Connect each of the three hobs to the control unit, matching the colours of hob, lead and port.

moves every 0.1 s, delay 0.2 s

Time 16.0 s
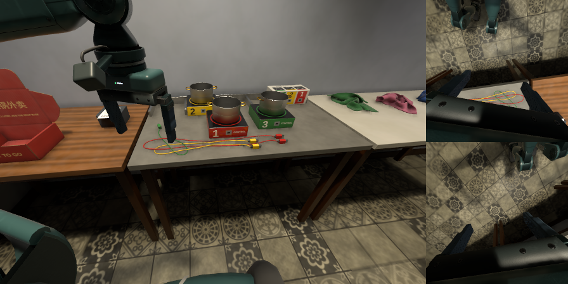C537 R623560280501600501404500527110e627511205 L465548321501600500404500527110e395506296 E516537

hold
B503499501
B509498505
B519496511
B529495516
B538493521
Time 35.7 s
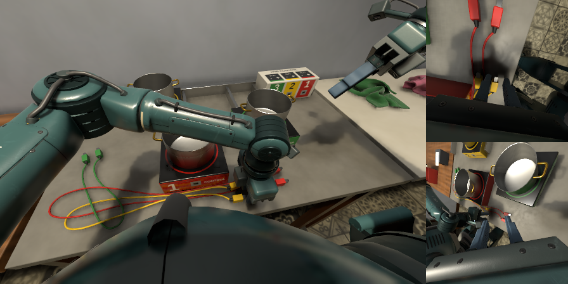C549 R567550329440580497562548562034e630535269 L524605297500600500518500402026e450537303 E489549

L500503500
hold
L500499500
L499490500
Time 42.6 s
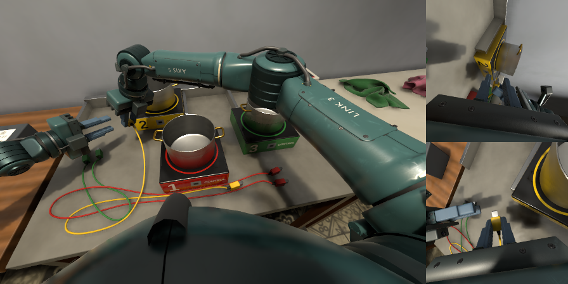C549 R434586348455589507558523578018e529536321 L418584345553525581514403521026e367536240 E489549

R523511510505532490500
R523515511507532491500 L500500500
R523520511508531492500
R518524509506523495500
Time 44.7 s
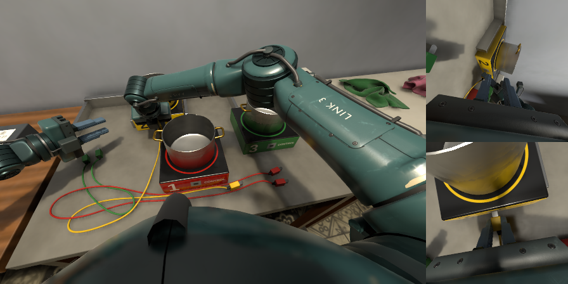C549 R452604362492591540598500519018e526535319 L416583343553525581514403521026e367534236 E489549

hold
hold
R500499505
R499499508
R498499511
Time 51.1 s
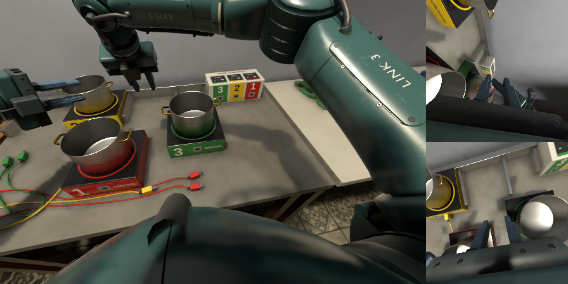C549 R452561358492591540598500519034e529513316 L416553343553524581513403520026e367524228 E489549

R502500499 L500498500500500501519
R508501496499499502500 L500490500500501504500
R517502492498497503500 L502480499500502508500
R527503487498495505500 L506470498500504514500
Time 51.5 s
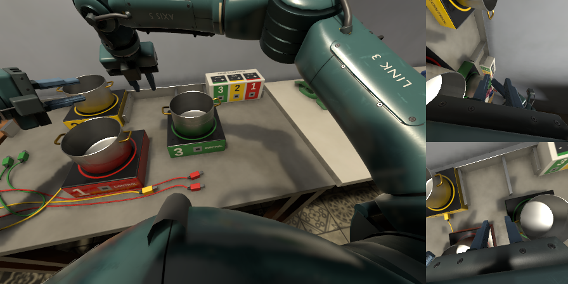C549 R453561357492591540598500519034e529513316 L416552343553525581514403520036e367524228 E489549

R533503483497494507500 L510464496500505518500e505480500
R539504481496493510500 L521466492499507523500e508473504
R544505478494491512500 L536472486499510528500e510469509
R548505475494489514500 L547483482499514532500e512469516
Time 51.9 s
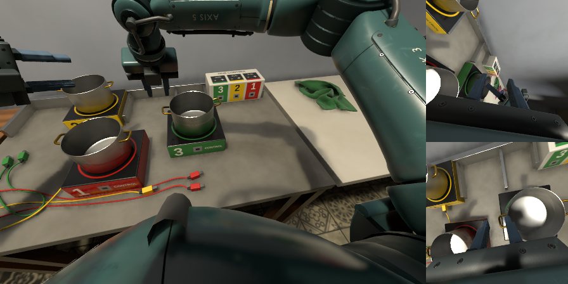C549 R465562352481591536596510526034e546512321 L420539342551536578536409518045e368518228 E489549

R549505474494488515500 L553494480499517533500e514472524
R548505474494488516500 L553503480498519532500e516477532
R548505474493488516500 L552505480497521532500e520475536
R549505474494487517500 L551509479496523531500
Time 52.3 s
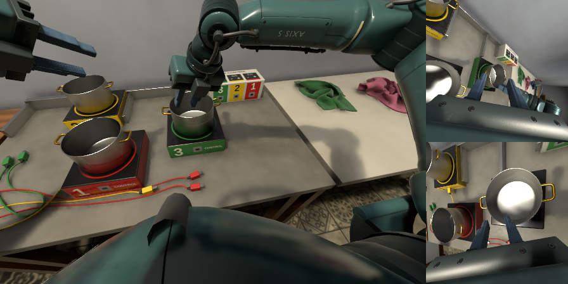C549 R484565341457587524587531539034e578519320 L440533334544560567576436507045e373505234 E489549

R549506474494487517500 L550516479495525529500
R549509475495488517500 L546526480493527527500
R548510475495488517500 L540534482492529525500
R548512476496489516500 L533543484491530523500
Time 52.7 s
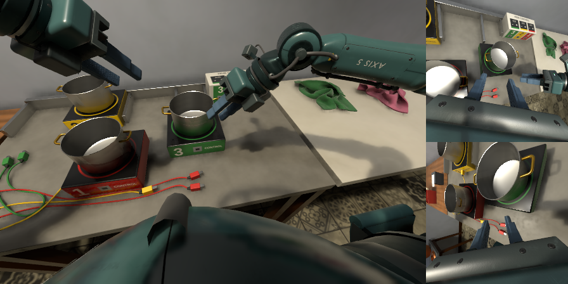C549 R505567330435575507568554550034e608532305 L462538325531581549595476480045e385493249 E489549

R546514477496491515500 L527549485490530521500e537498543
R543515479497492513500 L523554486489531519500e538505544
R536513482498494509500 L521555488489530517500
R527511487499496506500 L519557489488528514500
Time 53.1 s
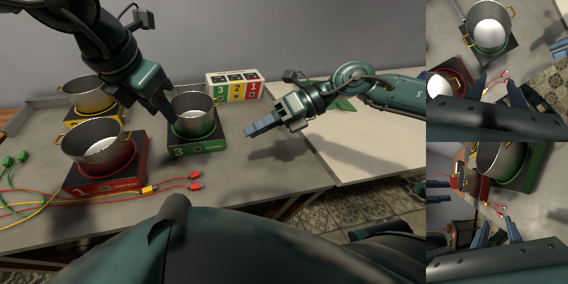C549 R525572319419558493546570554034e627539279 L475557319517595526581501442045e401488267 E489549

R518508491499497504500 L519555489489525511500
R511505495499498502500 L517549490491521508500
L515541492493515505500
L511531495496508503500
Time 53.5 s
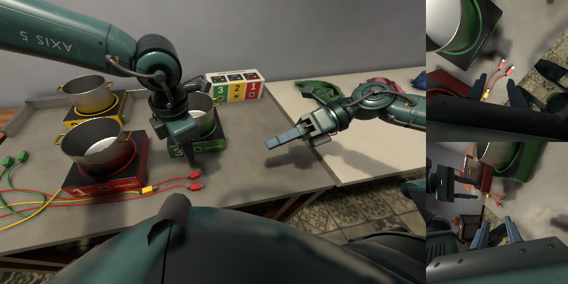C549 R535576314415551488536575555034e631538266 L484581314503600505552503414045e416496285 E489549

L508521497
L505511498
L502504499500500499500
hold
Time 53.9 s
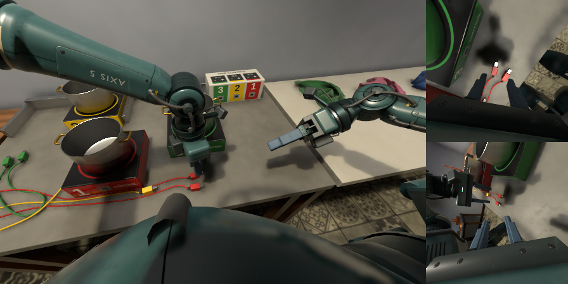C549 R536577314415551487536575555034e631538265 L488593312499600500542500409045e425504293 E489549

hold
L501501501500500500481
L505508503500501500500e508503503
L508518506500502500500e513509507
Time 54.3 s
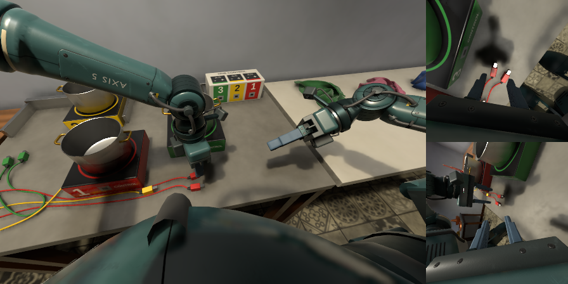C549 R536577314415551487536575555034e631538265 L488594312500600500542500409044e425505293 E489549

L510527508500503500500
L510533508500504500500
L507528505
L503520502500501500474
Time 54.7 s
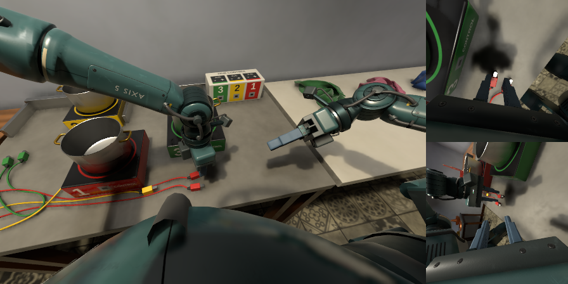C549 R536576314415551487536575555034e631538265 L492602315500600500539500408026e430509296 E489549

L501510501
hold
L500500500
hold
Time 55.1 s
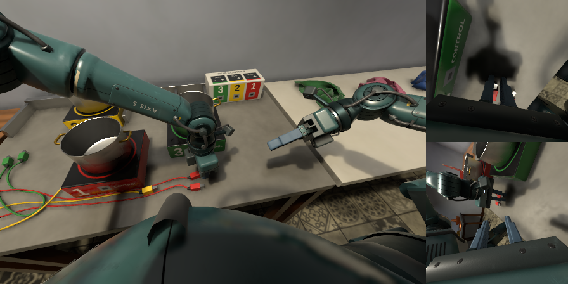C549 R536576314415551487536575555034e631538265 L493610316500600500537500407009e433515299 E489549

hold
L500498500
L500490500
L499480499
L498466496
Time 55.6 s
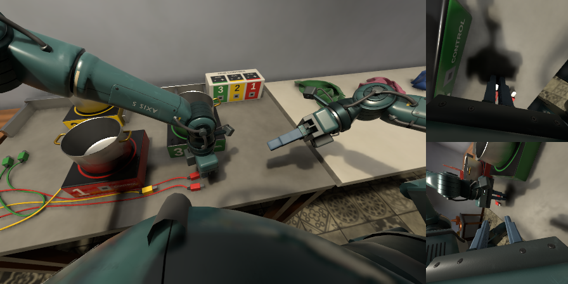C549 R536576314415551487536575555034e631538265 L493610316500600500537500407007e433515299 E489549

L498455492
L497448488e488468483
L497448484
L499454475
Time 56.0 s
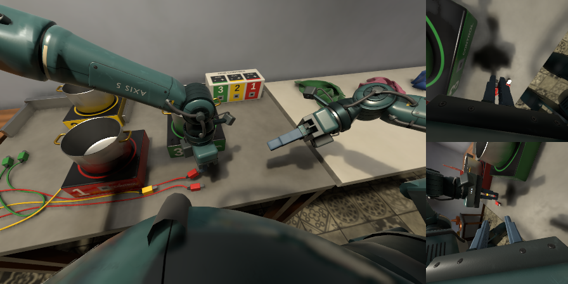C549 R536576314415551487536575555034e631538265 L493596314500600500537500407008e429507296 E489549

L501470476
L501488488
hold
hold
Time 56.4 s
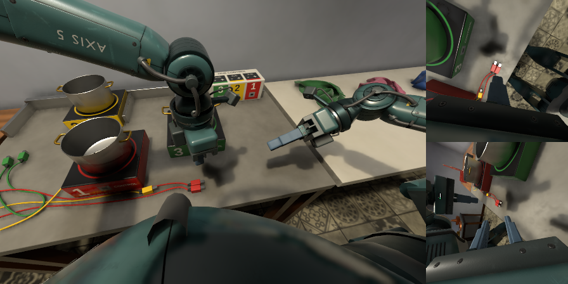C549 R536576314415551487536575555034e631538265 L492578305500600500537500407000e425496288 E489549

L503510502500501500523
L507522504500503500500
L511536508500505500500
L514546510500507500500
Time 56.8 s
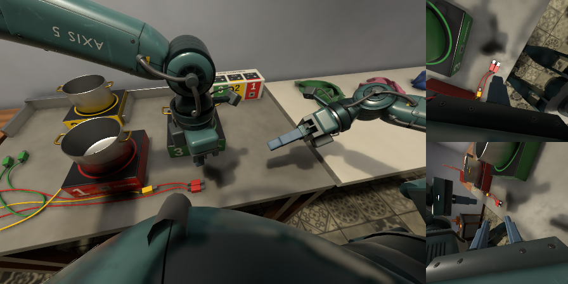C549 R536576314415551487536575555034e631538265 L493579305500600500537500407003e426496289 E489549

L514551509500506500500
L512549508500505499500
L506538505501503499500
L500526501
